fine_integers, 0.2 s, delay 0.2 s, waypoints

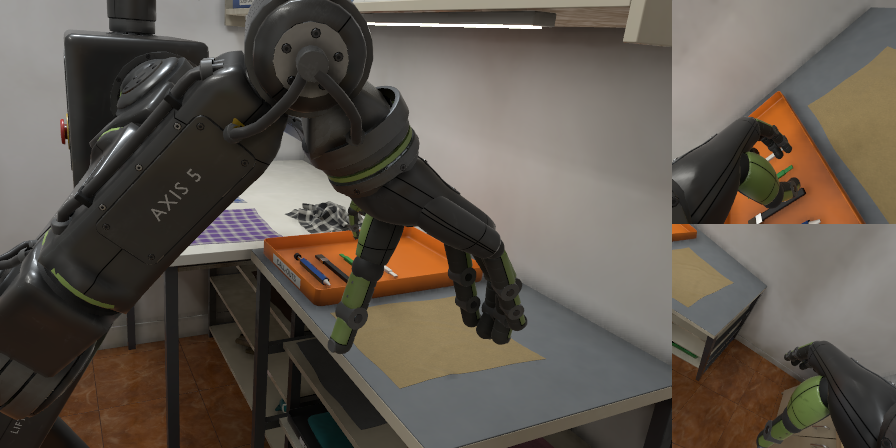R 157 -570 1120, 0 0 -100, 100 0 0, 96, tips 15 -12 123, 21 106 124, 4 106 125, -13 107 122, -28 104 102. L 486 107 941, 0 0 -100, -100 -1 0, 35, tips 15 -21 124, 24 -71 126, 6 -71 125, -10 -41 66, -21 -39 60. Base. Camera -67 -891 1318, 41 86 -30, 91 -41 7
15667,-56979,111963,-22202,-22198,-21,9600,1494,-1202,12307,2112,10563,12425,394,10632,12533,-1255,10667,12163,-2815,10435,10223,48617,10746,94137,-22303,22110,0,3489,1533,-2122,12378,2377,-7113,12551,595,-7109,12522,-957,-4051,6600,-2128,-3933,5968,0,0,0

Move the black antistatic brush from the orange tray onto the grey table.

15693,-57006,111942,-22214,-22206,-13,9600,1492,-1200,12307,2112,10562,12425,393,10631,12533,-1256,10666,12164,-2816,10434,10224,47736,18662,90048,-22217,22212,13,3348,1536,-2276,12372,2377,-7162,12515,594,-7145,12487,-958,-4055,6597,-2105,-3933,5981,45,-29,1
